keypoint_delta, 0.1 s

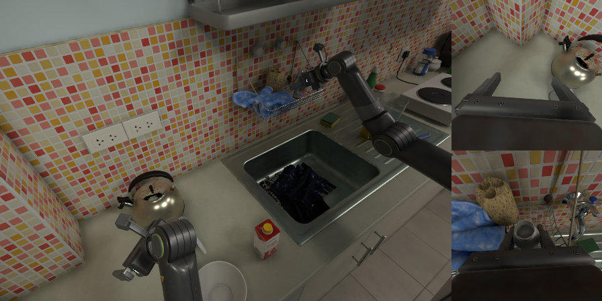R 266 450 890, -43 64 64, 83 0 55, 44. L -253 564 280, -66 71 26, 37 0 93, 110. Camera 759, -3 66 75, 100 5 0

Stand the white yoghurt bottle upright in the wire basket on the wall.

R500501500504500503496500498 L500500500
